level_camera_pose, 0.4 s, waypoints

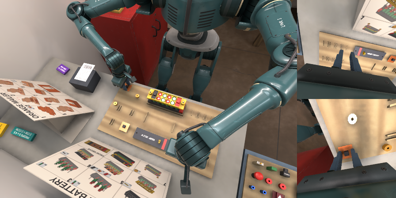R -200 676 417, 0 100 0, -41 -1 -91, 28. L 57 558 43, -1 100 0, -92 0 39, 22. Base. Camera 701, -10 89 44, 99 11 0
R450669354500600500459499409028 L514640261499600500408500539022 B500500500

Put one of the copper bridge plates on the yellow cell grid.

R450669354500600500459499409000
